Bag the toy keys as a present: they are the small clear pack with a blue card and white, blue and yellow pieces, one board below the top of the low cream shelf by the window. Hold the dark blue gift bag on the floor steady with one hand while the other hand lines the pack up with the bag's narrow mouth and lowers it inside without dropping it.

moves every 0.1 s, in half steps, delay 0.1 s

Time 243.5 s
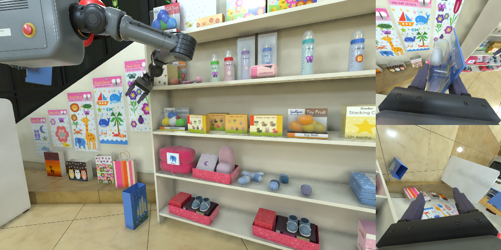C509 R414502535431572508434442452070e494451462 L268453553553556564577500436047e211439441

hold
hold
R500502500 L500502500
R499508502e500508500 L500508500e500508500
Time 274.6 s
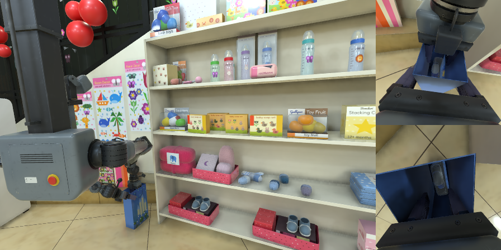C509 R389684590500600500588500453048e424572539 L384677579539558571588500453084e284600540

hold
R500498500500500500497
hold
hold
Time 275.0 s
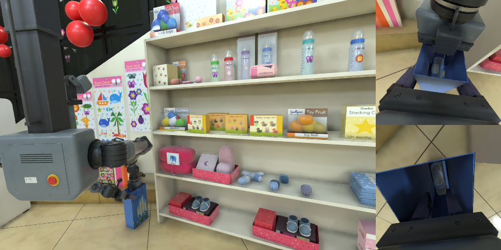C509 R389684590500600500588500453038e424572539 L384677579538559571588500453084e284600540

hold
hold
hold
R500492500
R500480500
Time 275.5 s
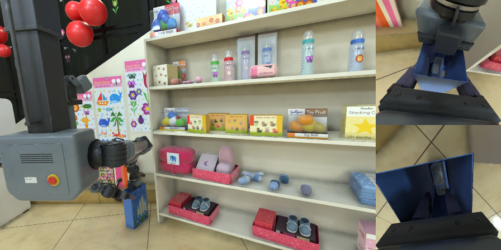C509 R389684590500600500588500453035e424572539 L384677579538559571588500453083e284600540

R500462500
R498448499 L498502499500500500511
R498440499
R498436499500500500540
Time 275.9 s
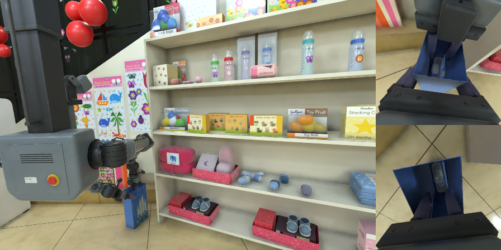C509 R389676590500600500588500453035e427567539 L384677579539558571588500453083e284600540

R500434497500500500540
R499434494498500499540
R498434486498500499540
R498434479500500500540
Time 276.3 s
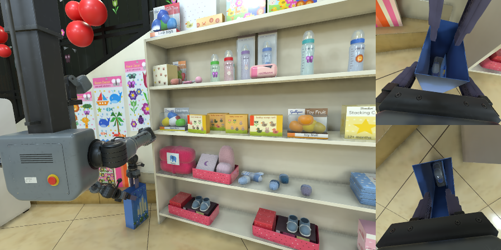C509 R389661589500600500588500453044e431557539 L384677579538559571588500453094e284600540

R499434467499500502535 L499494494
R498436457 L495488487
R496440453 L487480474
R494446457e522462486 L481470462
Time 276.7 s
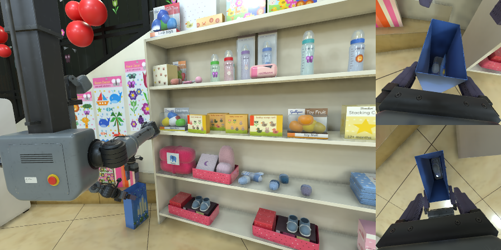C509 R389646582500600500588500453078e438548536 L383676578538559571588500453094e283599541

R496460468e515470489 L474462454
R498474482e507480493 L471458450
R499486492e502490497 L473458452
Re500500500 L477462457
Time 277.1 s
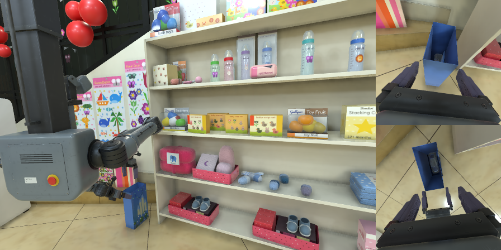C509 R388637575500600500588500453094e443541533 L378668567539559571588500453094e277595542

L481472465
L487480476
L495492489
hold
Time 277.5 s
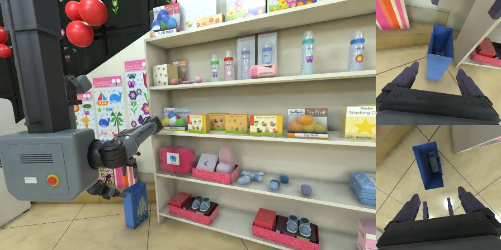C509 R388636575499600499588500453094e443541533 L373661560539559571588500453094e274590543

hold
L500500500
hold
hold
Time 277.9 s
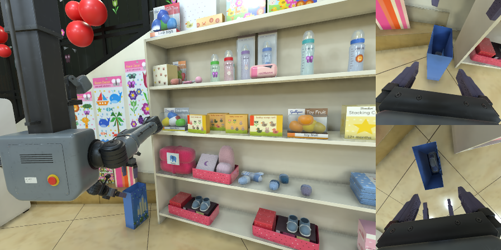C509 R388636575499600499588500453094e443541533 L373661559539559571588500453094e274590543

hold
hold
hold
hold
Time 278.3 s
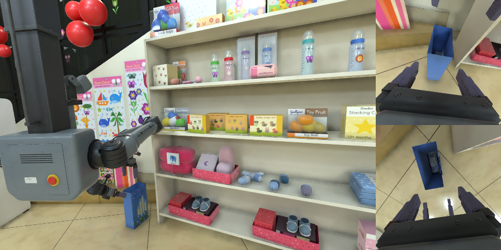C509 R388636575499600499588500453094e443541533 L373661559539559571588500453094e274590543

hold
hold
hold
hold
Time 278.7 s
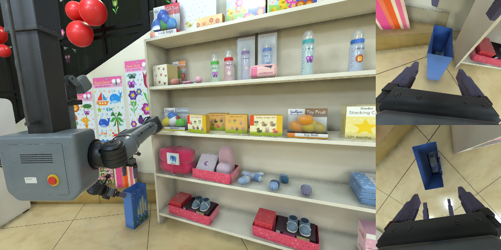C509 R388636575499600499588500453094e443541533 L373661559539559571588500453094e274590543

done
